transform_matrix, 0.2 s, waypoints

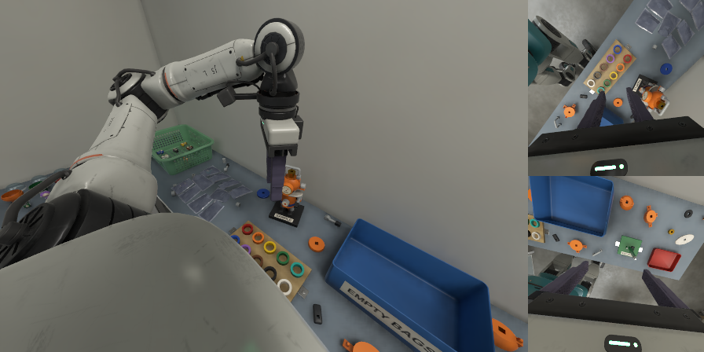R 411 -210 311, -11 -3 -99, 28 -96 0, 128. L 329 299 260, 0 0 -100, 51 86 0, 50. Base. Head 52 38. Camera 123 69 527, 48 63 -61, 79 -61 0
right matrix: 0.954 0.281 -0.106 0.411 0.279 -0.960 -0.033 -0.210 -0.112 0.002 -0.994 0.311; gripper: 0.128
left matrix: -0.858 0.514 0.001 0.329 0.514 0.858 0.001 0.299 0.000 0.002 -1.000 0.260; gripper: 0.050
base: 0.000 0.000 0.000
head: 0.914 0.656

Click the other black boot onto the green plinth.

right matrix: 0.983 0.068 -0.172 0.390 0.068 -0.998 -0.005 -0.150 -0.172 -0.006 -0.985 0.296
left matrix: -0.858 0.514 0.001 0.329 0.514 0.858 0.000 0.299 -0.001 0.001 -1.000 0.260
